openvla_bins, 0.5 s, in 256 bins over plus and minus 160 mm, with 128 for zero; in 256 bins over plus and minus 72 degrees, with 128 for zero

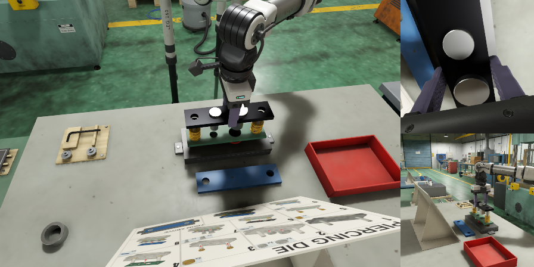R 75 -53 588, 1 61 79, -14 -78 61, 56. Base. Camera 568, -1 -62 -78

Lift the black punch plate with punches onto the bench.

144 87 110 128 128 128 106 128 128 128
